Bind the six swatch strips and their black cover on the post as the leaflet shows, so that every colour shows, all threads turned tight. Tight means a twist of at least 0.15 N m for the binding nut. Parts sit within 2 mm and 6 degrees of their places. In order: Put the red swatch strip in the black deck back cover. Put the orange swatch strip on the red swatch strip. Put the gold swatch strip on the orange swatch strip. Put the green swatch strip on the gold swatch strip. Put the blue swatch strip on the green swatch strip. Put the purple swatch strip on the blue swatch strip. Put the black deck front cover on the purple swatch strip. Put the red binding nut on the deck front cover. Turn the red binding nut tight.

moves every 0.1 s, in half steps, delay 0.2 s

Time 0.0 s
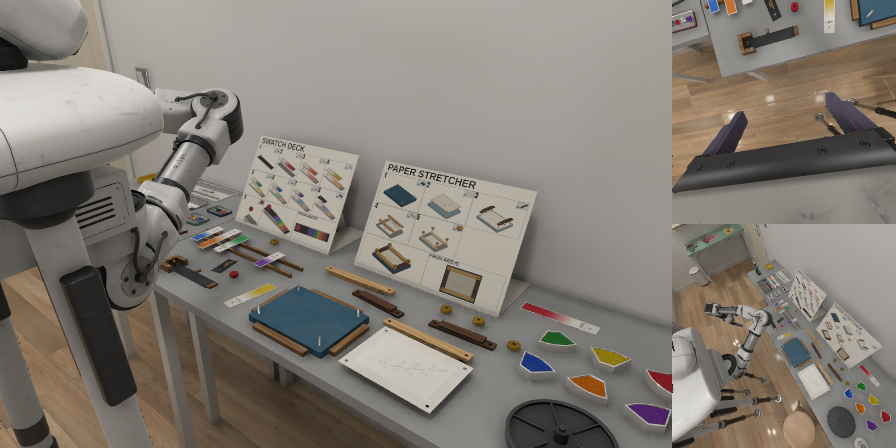C524 R365602507524592531575503434110e442552495

hold
B504501496
B513505485
B527509469
B541514454
B552517442
B559519434
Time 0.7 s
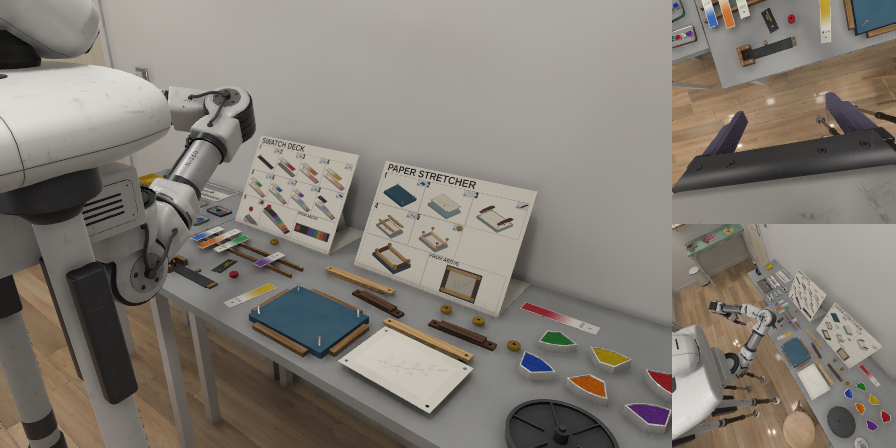C524 R378602517526592529570503429110e454552499

B562519429
B563519429
B559518433
B553516441
B542513452
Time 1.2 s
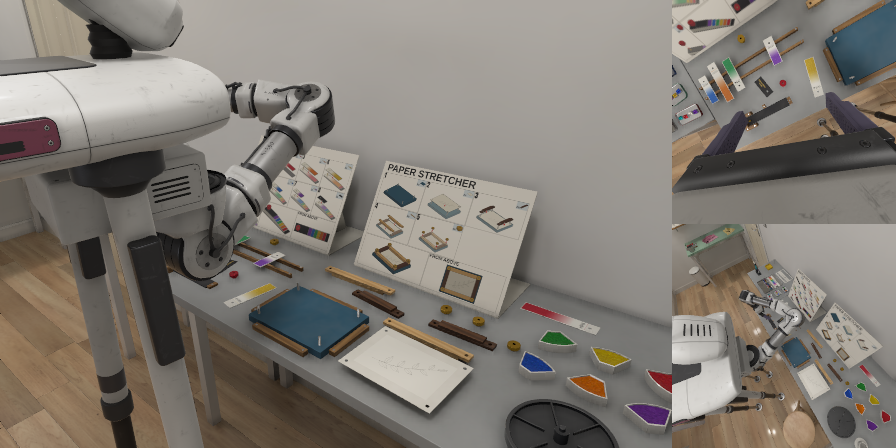C524 R426602542532592522551503414110e494552507

B530510466
B515505482
hold
hold
hold
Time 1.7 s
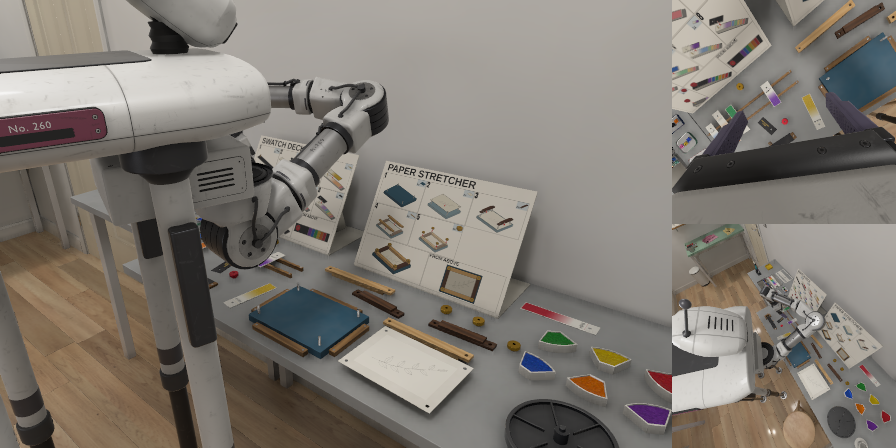C524 R448602549534592518542503409110e513552507

hold
hold
hold
R502500498500500500460
R512502495500500500460
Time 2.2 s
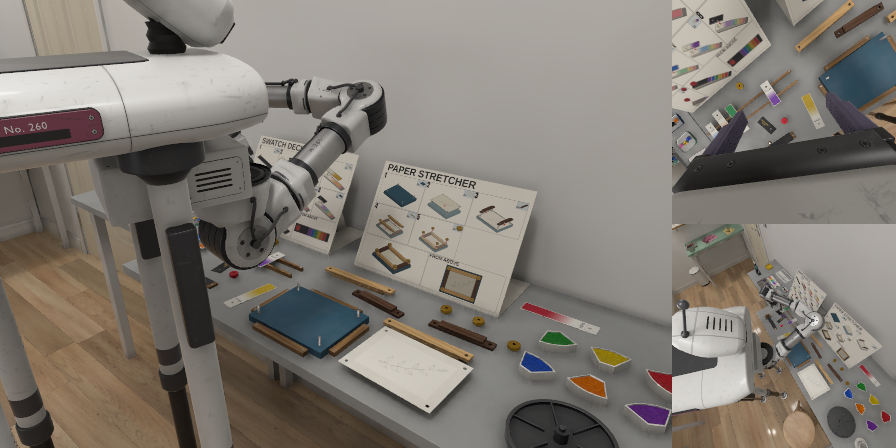C524 R447602549534592519542503409110e512552507

R527506490500500500460
R549508481500502500460
R568512472500506500460
R588516465498510502500
R600518460498514502500e571526412
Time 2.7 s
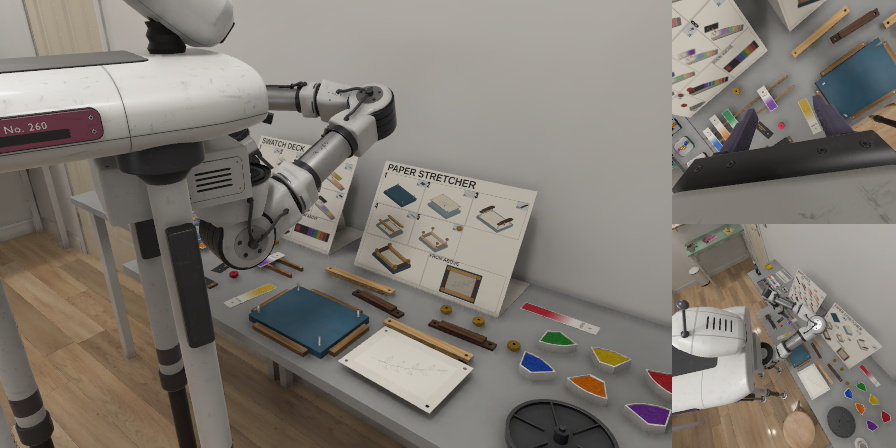C524 R456604545535592518541503409065e520555500

R608518457498518502500e568528402
R608518457498520502500e560524394
R606518458498520504500e545502381
R606520458498522502500e535496380
R606520456498522502500e529512386
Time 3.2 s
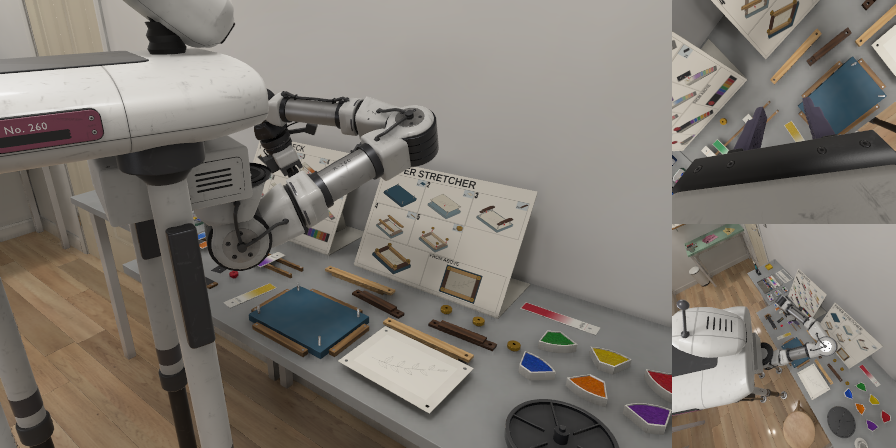C524 R483609535534593512527502404052e535560475

R606520458498522504500e528534394
R608520457498522504500e513514391
R606518458500522502500e500494392
R606518456500522502500e494500398
R606518458500522502500e497520412
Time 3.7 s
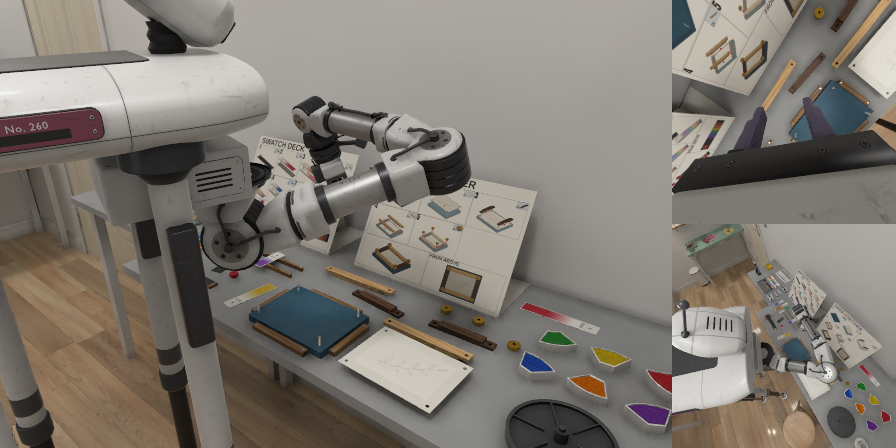C524 R510614524533594504507502400052e540563446

R606520458498522504500e497528422
R606520458498520502500e494526432
R606518458500520502500e490522438
R606518458500522502500
R606518458500522502500
